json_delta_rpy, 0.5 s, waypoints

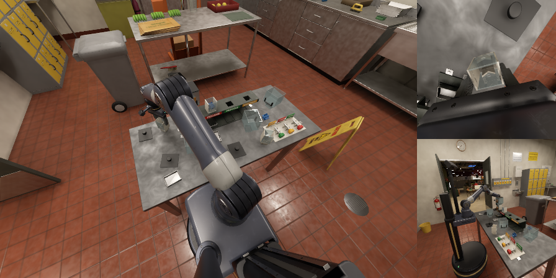R 653 163 86, 1 0 -100, 76 64 1, 58. Base. Head -24 56. Camera 7 126 751, 51 -22 -83, -40 -92 0

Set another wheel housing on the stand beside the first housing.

{"arm": {"position": {"x": 31.5, "y": -26.7, "z": 87.2}, "rotation": {"roll": -0.1, "pitch": 0.0, "yaw": 5.7}, "grip": 0.49}, "base": {"forward": -0.1, "left": 0.0, "turn_left": 0.0}, "head": {"pan": 0.1, "tilt": 0.0}}
